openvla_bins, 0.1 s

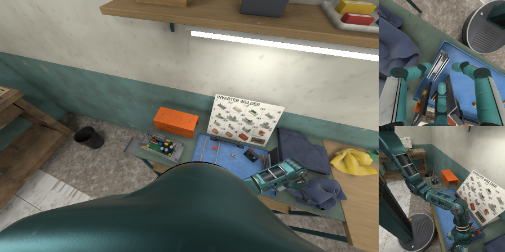R 494 314 700, 0 53 84, -95 -26 17, 50, tips 0 -33 152, 28 16 152, -29 17 152. Base. Camera 843, 0 -54 -84

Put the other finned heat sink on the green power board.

129 132 133 128 128 128 85 128 128 128 128 128 128 128 128 128 128 128 128
